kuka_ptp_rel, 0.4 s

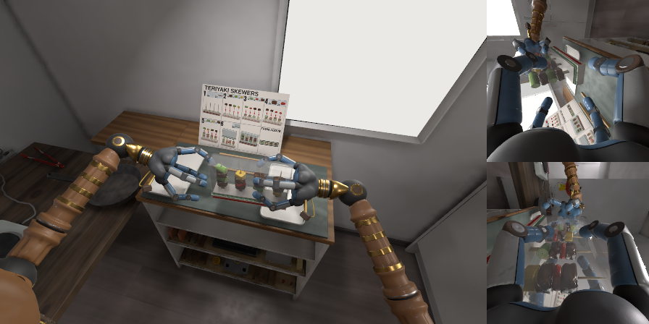R joints 67 27 -81 111 107 -64 -20, 586 16 215, 7 100 0, 70 -5 71, 75, tips 0 -49 178, 45 -2 177, -3 46 177, -48 0 178. L joints 75 51 -80 102 115 -82 -25, 596 212 173, -5 -91 -40, -69 32 -64, 111, tips 0 65 179, 65 1 178, 0 -65 179, -65 0 179. Torso joints 349. Base. Head 7 45. Camera 118 12 756, 70 9 -71, 12 -99 0

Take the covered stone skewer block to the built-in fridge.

R: PTP_REL {A1 10.69, A2 -1.04, A3 -3.26, A4 3.15, A5 2.56, A6 -7.53, A7 0.25}
R: GRIP(60.6)
R: SET_index({index_x 0.0, index_y 1.1, index_z 0.0})
R: SET_middle({middle_x 1.0, middle_y 0.0, middle_z 0.0})
R: SET_ring({ring_x 0.0, ring_y -1.2, ring_z 0.0})
L: PTP_REL {A1 2.44, A2 -4.20, A3 -6.16, A4 10.63, A5 -6.86, A6 7.12, A7 7.41}
L: GRIP(111.3)
